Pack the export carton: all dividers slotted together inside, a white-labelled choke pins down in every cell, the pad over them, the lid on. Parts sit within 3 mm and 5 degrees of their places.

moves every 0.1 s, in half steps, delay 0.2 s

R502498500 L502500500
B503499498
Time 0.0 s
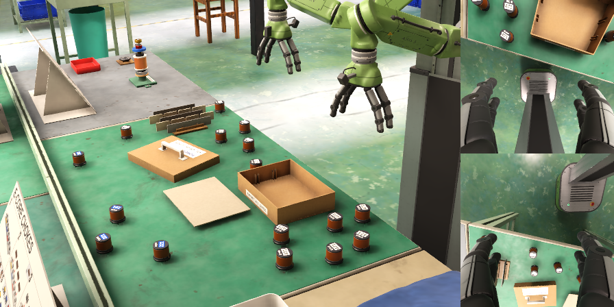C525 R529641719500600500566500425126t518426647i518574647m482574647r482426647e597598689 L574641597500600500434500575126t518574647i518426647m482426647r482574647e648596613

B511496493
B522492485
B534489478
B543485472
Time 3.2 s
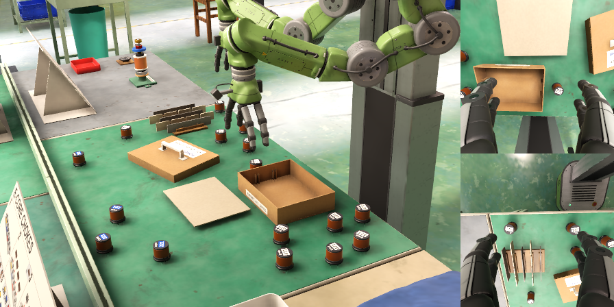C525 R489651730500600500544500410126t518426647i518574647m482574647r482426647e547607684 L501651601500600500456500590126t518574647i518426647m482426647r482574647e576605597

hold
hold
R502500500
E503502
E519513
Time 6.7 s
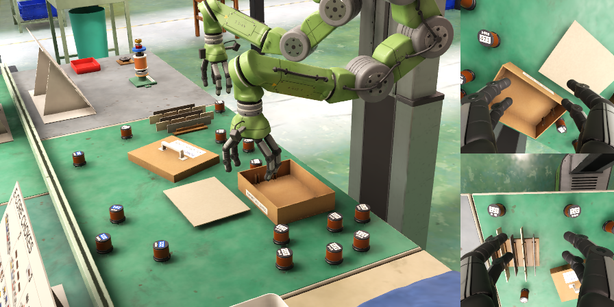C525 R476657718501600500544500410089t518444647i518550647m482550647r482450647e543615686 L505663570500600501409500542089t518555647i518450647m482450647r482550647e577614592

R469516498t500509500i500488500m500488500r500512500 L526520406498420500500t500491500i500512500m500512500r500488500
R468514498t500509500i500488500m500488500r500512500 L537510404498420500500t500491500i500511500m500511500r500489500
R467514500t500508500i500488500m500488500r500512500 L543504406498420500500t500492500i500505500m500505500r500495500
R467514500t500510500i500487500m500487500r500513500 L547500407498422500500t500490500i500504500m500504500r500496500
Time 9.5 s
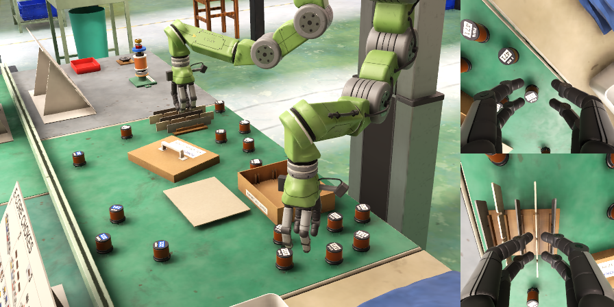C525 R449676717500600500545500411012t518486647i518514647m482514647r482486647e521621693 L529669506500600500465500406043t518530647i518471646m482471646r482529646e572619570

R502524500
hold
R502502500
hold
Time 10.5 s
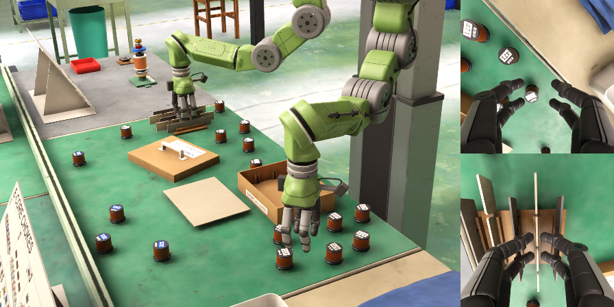C525 R448683718500600500545500411007t518488647i518512647m482512647r482488647e521624693 L529669507500600500465500406043t518530647i518471646m482471646r482529646e572619570

Rt500503500i500497500m500497500r500503500
Rt500505497i500492496m500492496r500508496
Rt500509495i500484492m500484492r500515492
R502498500t500513493i500480489m500480489r500520489
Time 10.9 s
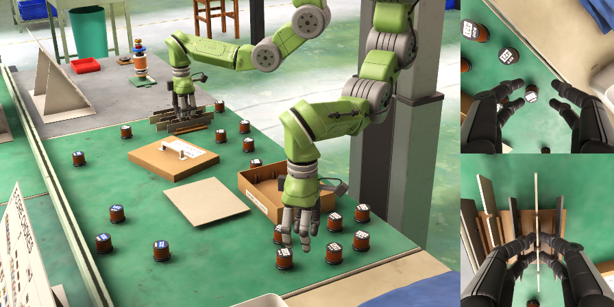C525 R448683718500600500545500411000t518493647i518508647m482508647r482493647e521624693 L529669506500600500465500406043t518530647i518471646m482471646r482529646e572619570

R502486500
R502470500r500518490
R502450500
R504436493500498500500
R511440457500490500500
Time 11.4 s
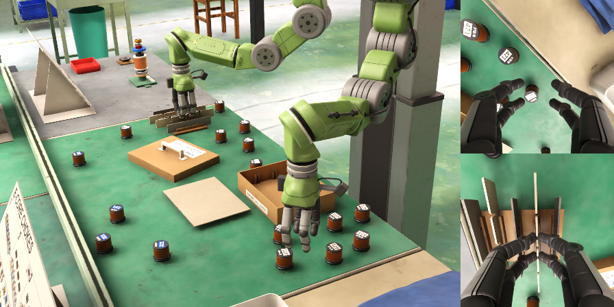C525 R448679718500600500545500411000t518493646i518507646m482507646r482494646e521623693 L529669507500600500465500406043t518530647i518471646m482471646r482529646e572619570

R521452419500480500500
R529474388500472500500
R532488374498468500500
R534498368499464498500
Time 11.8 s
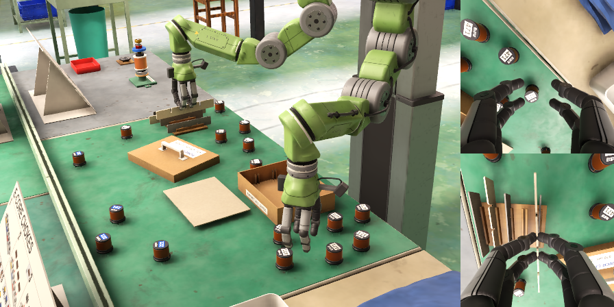C525 R451668707499600501553501415000t518493646i518507646m482507646r482494646e524621690 L529669507500600500465500406043t518530647i518471646m482471646r482529646e572619570

R532500368498462500500e533496477
R532502368498460499500
R534502368498458499500
R534502368498458500500
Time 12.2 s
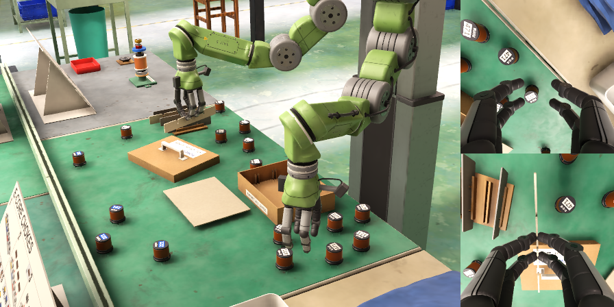C525 R458668679500600501573501432000t518493646i518507646m482507646r482494646e532621684 L529669506500600500465500406043t518530647i518471646m482471646r482529646e572618570

R536500369498456500500
R554500380498454500500
R576500391498454500500
R593500402496454499500
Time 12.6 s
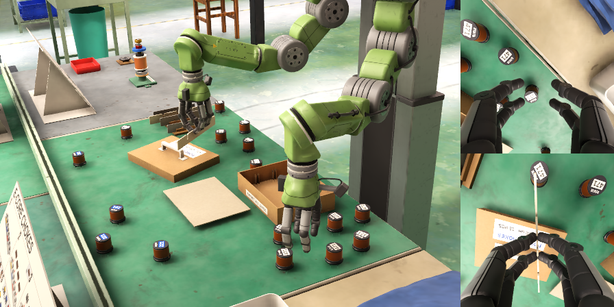C525 R465668653500600501590501457000t518493646i518507646m482507646r482494646e535621681 L529669506500600500465500406043t518530647i518471646m482471646r482529646e572618570

R602500409496454499500
R605500412498456500500
R605500412499456498500
R604502411499458498500
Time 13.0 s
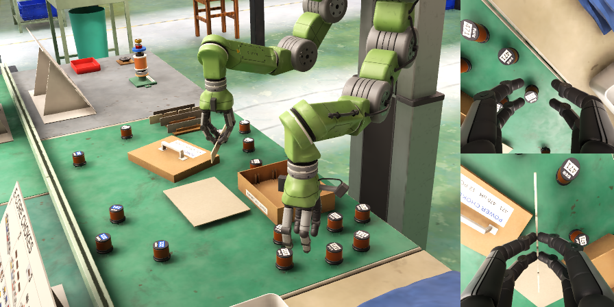C525 R484668633499600500599501488000t518494646i518507646m482507646r482494646e541621681 L529669506500600500465500406043t518530647i518471646m482471646r482529646e572618570

R603502413499458498500
R603500413499460498500
R604500411499464498500
R604502411498466500500
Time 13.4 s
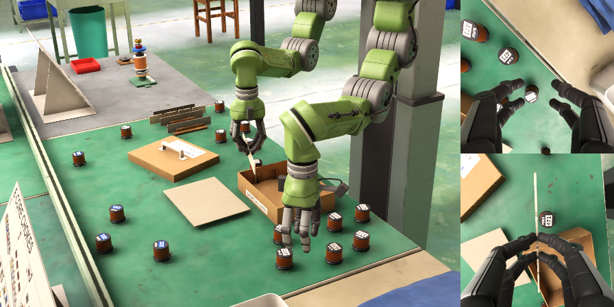C525 R505668614499600501598500518000t518494646i518507646m482507646r482494646e543622680 L529669506500600500465500406043t518530647i518471646m482471646r482529646e572618570

R601504414498470500500
R584510431499476498500
R563516448499484498500
R534514474497492497500
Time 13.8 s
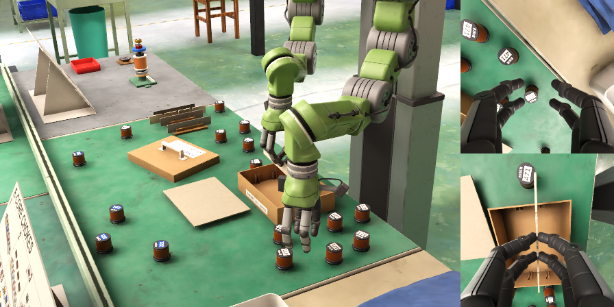C525 R526668596499600501592500539000t518494646i518507646m482507646r482494646e542622671 L529669506500600500465500406043t518530647i518471646m482471646r482529646e572618570

R513504491
hold
hold
hold
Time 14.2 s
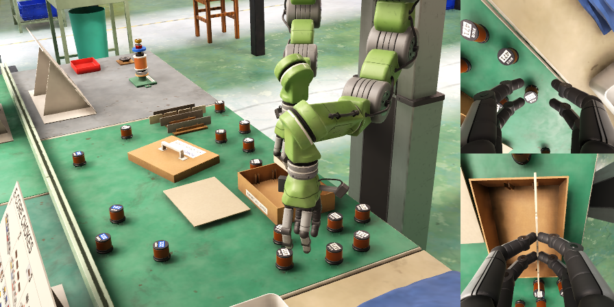C525 R532671591500600500590500544000t518494646i518507646m482507646r482494646e543622666 L529669506500600500465500406043t518530647i518471646m482471646r482529646e572618570

hold
R500500502
hold
R499500504
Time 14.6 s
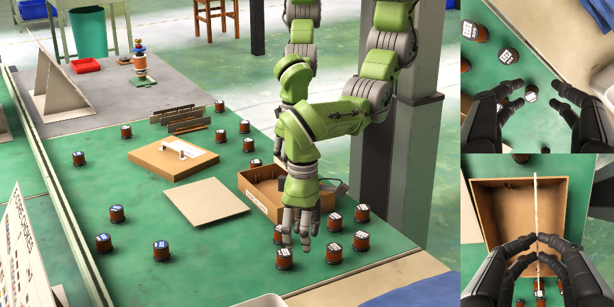C525 R532671591501600500590500544000t518494646i518507646m482507646r482494646e543622666 L529669506500600500465500406043t518530647i518471646m482471646r482529646e572618570

hold
hold
hold
R500512502
R499526504500500502500
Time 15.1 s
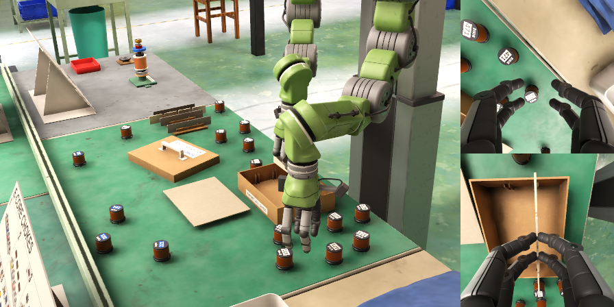C525 R531671591501600500590500544000t518494646i518507646m482507646r482494646e543623667 L529669506500600500465500406043t518530647i518471646m482471646r482529646e572618570

R499536504
R501536502
R501534502
R501532502500500500500
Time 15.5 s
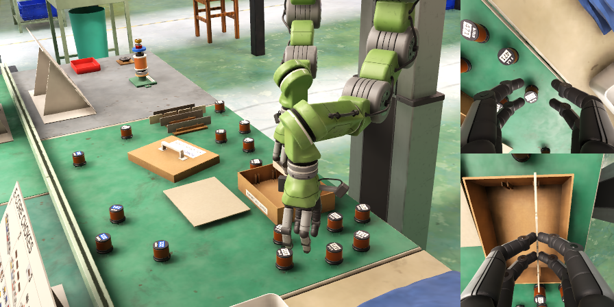C525 R531675591500600500590500544000t518494646i518507646m482507646r482494646e543624667 L529669506500600500465500406043t518530647i518471646m482471646r482529646e572618570

R500530502
R500524502
R501514502
hold
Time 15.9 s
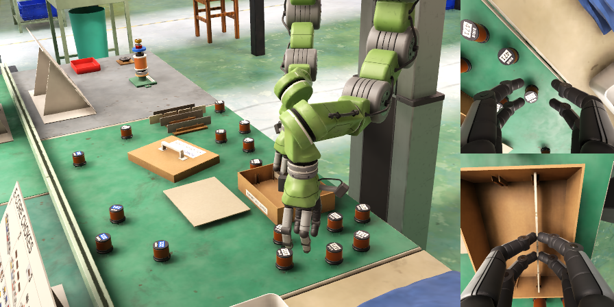C525 R531683591500600500590500544000t518494646i518507646m482507646r482494646e543626667 L529669506500600500465500406043t518530647i518471646m482471646r482529646e572618570

hold
Rt500509495i500486493m500486493r500514493
Rt500503499i500495498m500495498r500505498
Rt500499500i500501500m500501500r500499500
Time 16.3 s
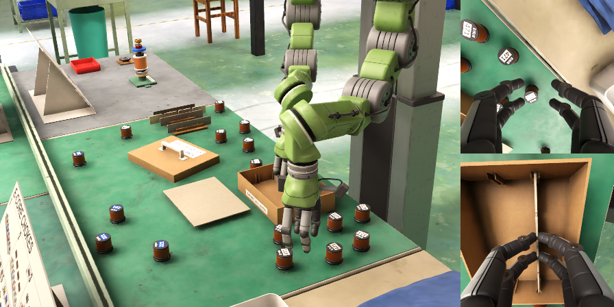C525 R531684591500600500590500544000t518493646i518507646m482507646r482493646e543627668 L529669506500600500465500406043t518530647i518471646m482471646r482529646e572618570

Rt500499500i500501500m500501500r500499500
Rt500498500i500502500m500502500r500498500
Rt500498500i500502500m500502500r500498500
Rt500495500i500505500m500505500r500495500
Ri500504500m500504500r500495500
R500498502
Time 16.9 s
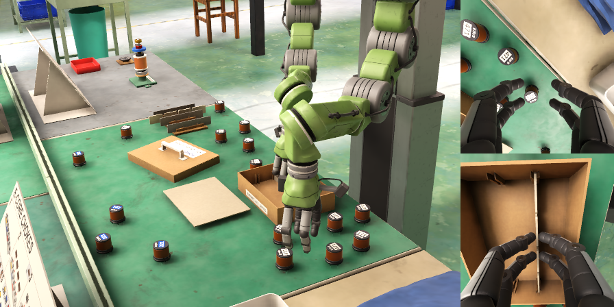C525 R531684592500600500590500544003t518490646i518510646m482510646r482491647e543627668 L529669506500600500465500406043t518530647i518471646m482471646r482529646e572618570

hold
R500494502
R501474502e500486498 Le500502500
R499450506
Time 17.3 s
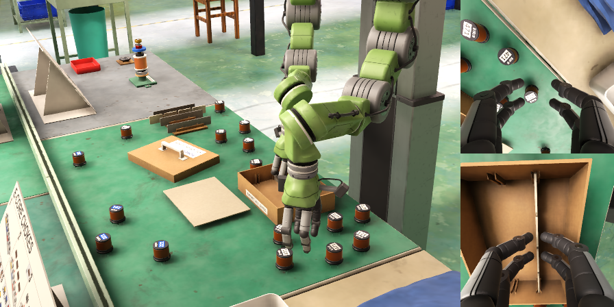C525 R531684592500600500590500544011t518487646i518513646m482514647r482486647e543627668 L529669506500600500465500406043t518530647i518471646m482471646r482529646e572618570

R483430518500508500500
R459428537500518500500
R433452561500524500500
R414482579502526500500
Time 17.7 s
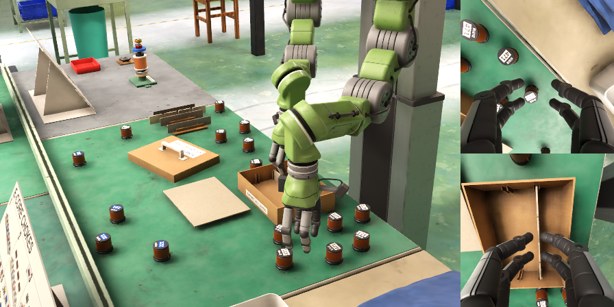C525 R529674594500600500591500541011t518487646i518514646m482514647r482486647e543624668 L529669506500600500465500406043t518530647i518471646m482471646r482529646e572618570

R403500589502528500500
R400502590502530500500
R400504590502532500500
R400502590502534500500
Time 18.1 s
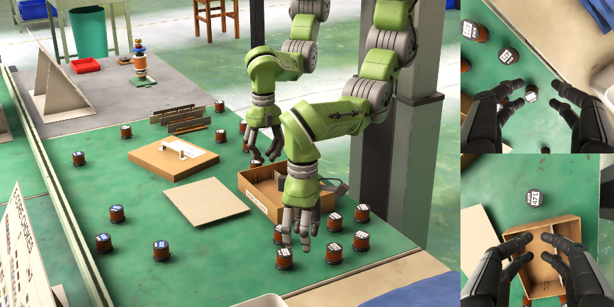C525 R511670609500600499597500523011t518486646i518514646m482514647r482486647e542622677 L529669506500600500465500406043t518530647i518471646m482471646r482529646e572618570

R400502590501536502500
R400502590501538502500
R400502590501538502500
R402502590501538502500
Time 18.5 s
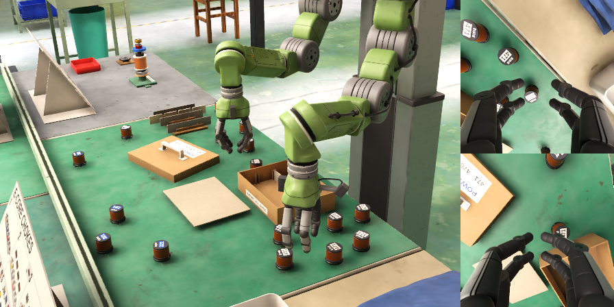C525 R490670627501600499600499499011t518486646i518514646m482514647r482486647e543622681 L529669506500600500465500406043t518530647i518471646m482471646r482529646e572618570

R404502593502538501500
R410502594502540500500
R427500607501540502500
R448500621501538502500
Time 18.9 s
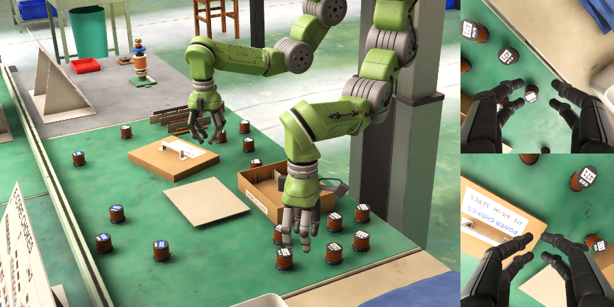C525 R470670645501600499596499472011t518486646i518514646m482514647r482486647e538622680 L529669506500600500465500406043t518530647i518471646m482471646r482529646e572618570

R463500629502538500500
R466500632502538500500e486492515 Le498502500
R465500629502538500500
R463500629502536500500
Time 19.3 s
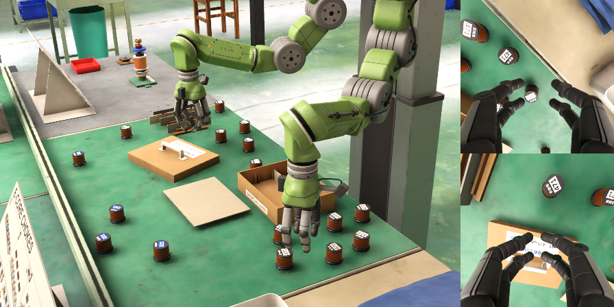C525 R459670669501600499585499447011t518486646i518514646m482514647r482486647e534622682 L529669506500600500465500406043t518530647i518471646m482471646r482529646e572618570

R463500629502536500500
R465500629502534500500
R465500629502532500500
R467500630502530500500
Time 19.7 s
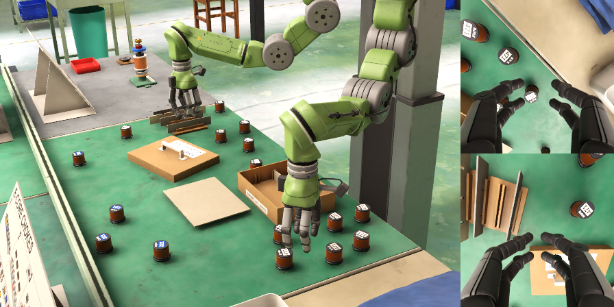C525 R451670694501600499569499427011t518486646i518514646m482514647r482486647e528621686 L529669506500600500465500406043t518530647i518471646m482471646r482529646e572619570

R467500630504528501500
R468500626504526501500
R471500604502520500500
R480498577502514500500
